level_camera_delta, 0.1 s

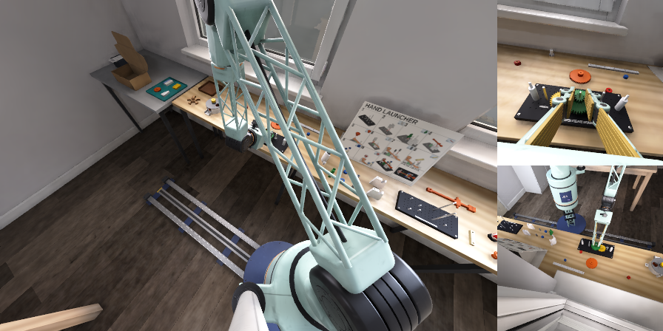R 114 740 713, 47 55 69, 82 0 -57, 27. Base. Camera 804, 0 84 54, 100 0 0

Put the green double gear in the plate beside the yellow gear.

R500501500500500500515 B500500500
